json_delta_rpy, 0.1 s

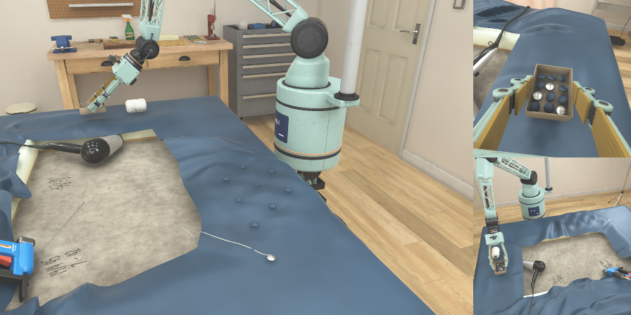R 867 -345 899, 75 3 -66, 3 -100 -1, 78. Base. Camera 765 1291 1375, -29 -85 -44, -95 32 -1

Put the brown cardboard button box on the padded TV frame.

{"arm": {"position": {"x": 3.5, "y": -13.2, "z": -7.7}, "rotation": {"roll": -0.1, "pitch": 0.3, "yaw": -1.8}, "grip": 0.42}}
